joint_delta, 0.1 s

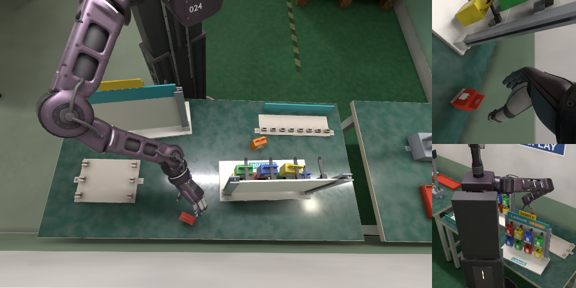R joints 63 59 -117 97 -11 -43 68, 479 -320 173, 29 -49 -82, 86 51 0, 65, tips 13 1 105, 17 78 106, 3 78 105, -10 78 102, -23 76 91. Torso joints 824. Base. Camera 562 -313 920, -25 23 -94, 59 80 4

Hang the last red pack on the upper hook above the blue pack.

R487489505480490506511501t500500500m500500500r500500500l499503499
